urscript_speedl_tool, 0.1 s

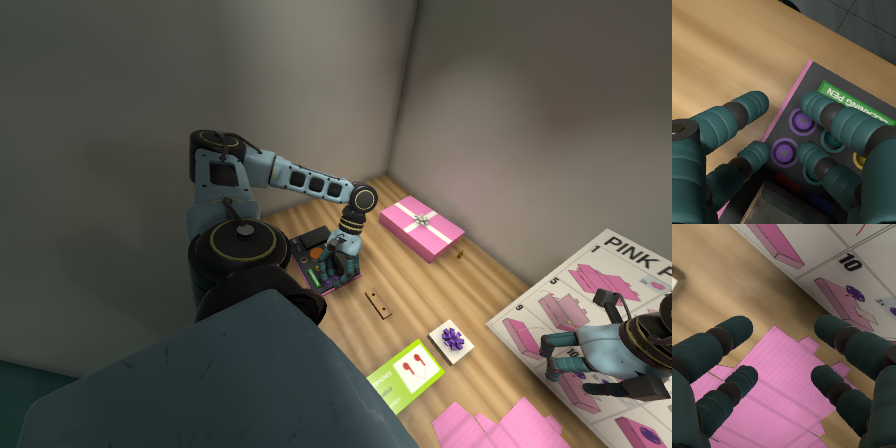R 395 447 85, 0 100 0, 94 0 -33, 36, tips 19 -26 131, 19 26 131, -19 26 131, -19 -26 131. L -5 520 306, -28 83 -48, -87 0 50, 18, tips 19 17 131, 19 -17 131, -19 -17 131, -19 17 131. Base. Head 60 46. Camera 563, 0 72 69, 100 0 0

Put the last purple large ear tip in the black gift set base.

speedl(in_tool([0.000, 0.000, 0.000, 0.00, 0.00, 0.00]), a=5) # right
rq_move(173) # right
set_thumb([0.000, 0.000, 0.000]) # right
set_index([0.000, 0.000, 0.000]) # right
set_middle([0.000, 0.000, 0.000]) # right
set_ring([0.000, 0.000, 0.000]) # right
speedl(in_tool([0.014, -0.043, -0.101, 0.16, -0.03, -0.10]), a=5) # left
rq_move(214) # left
set_thumb([0.000, 0.000, 0.000]) # left
set_index([0.000, 0.000, 0.000]) # left
set_middle([0.000, 0.012, 0.010]) # left
set_ring([0.000, 0.000, 0.000]) # left
set_base([0.000, 0.000, 0.00])
set_head([0.00, 0.00])
